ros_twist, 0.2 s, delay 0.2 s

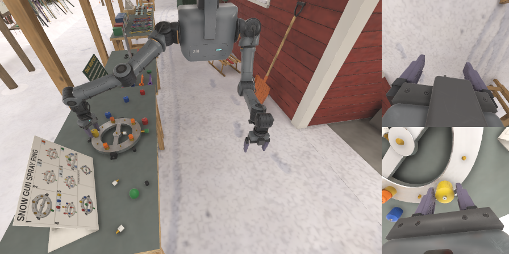R 329 -734 66, 0 0 -100, 90 -44 0, 49. L 542 206 48, 0 0 -100, 0 -100 0, 94. Base. Camera 1157 -175 832, -73 4 -69, 8 100 -3

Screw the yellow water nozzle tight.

right_twist: {linear: {x: 0.000, y: 0.000, z: 0.000}, angular: {x: 0.00, y: 0.00, z: 0.35}}
right_gripper: {position: 0.049}
left_twist: {linear: {x: 0.000, y: 0.000, z: 0.000}, angular: {x: 0.00, y: 0.00, z: 0.00}}
left_gripper: {position: 0.094}
cmd_vel: {linear: {x: 0.000, y: 0.000}, angular: {z: 0.00}}
